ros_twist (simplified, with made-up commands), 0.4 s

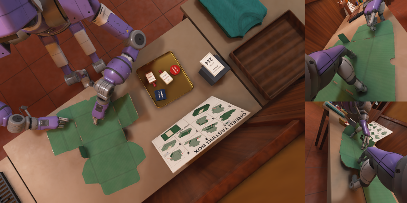R 437 -173 4, 9 22 -97, 37 90 24, 28, tips 16 17 107, 16 77 108, 6 43 74, -10 40 66. L 484 42 15, 3 -1 -100, -64 77 -3, 96, tips 17 12 122, 24 -106 124, 6 -109 125, -10 -40 66. Base. Camera 711 245 1179, -14 6 -99, 42 91 0

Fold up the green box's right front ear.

right_twist: {linear: {x: 0.000, y: 0.062, z: 0.013}, angular: {x: 0.00, y: 0.00, z: -0.02}}
right_gripper: {position: 0.029}
right_thumb: {thumb_x: 0.002, thumb_y: -0.004, thumb_z: -0.001}
right_index: {index_x: 0.000, index_y: 0.000, index_z: 0.000}
right_middle: {middle_x: 0.000, middle_y: 0.000, middle_z: 0.000}
right_ring: {ring_x: 0.000, ring_y: 0.000, ring_z: 0.000}
left_twist: {linear: {x: 0.000, y: 0.000, z: 0.000}, angular: {x: 0.00, y: 0.00, z: 0.00}}
left_gripper: {position: 0.087}
left_thumb: {thumb_x: -0.002, thumb_y: -0.002, thumb_z: 0.001}
left_index: {index_x: 0.000, index_y: 0.000, index_z: 0.000}
left_middle: {middle_x: 0.002, middle_y: 0.005, middle_z: 0.001}
left_ring: {ring_x: 0.000, ring_y: 0.000, ring_z: 0.000}
cmd_vel: {linear: {x: 0.000, y: 0.000}, angular: {z: 0.000}}
